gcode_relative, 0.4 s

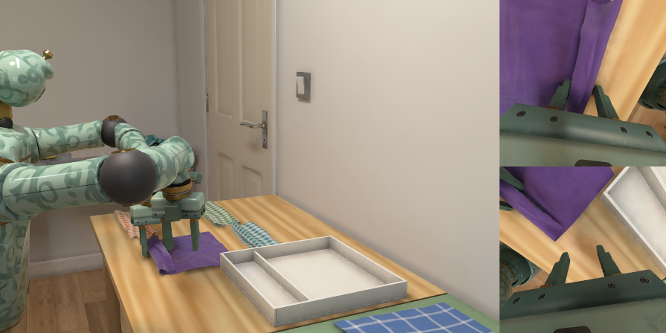R 497 -198 93, 9 7 -99, 82 -57 3, 51. L 475 -11 18, -2 -10 -99, -100 0 2, 45. Base. Camera 189 -1307 521, 39 90 -21, 92 -40 -1

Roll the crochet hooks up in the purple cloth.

T2 G91 G1 X-0.2 Y0.2 Z-1.1
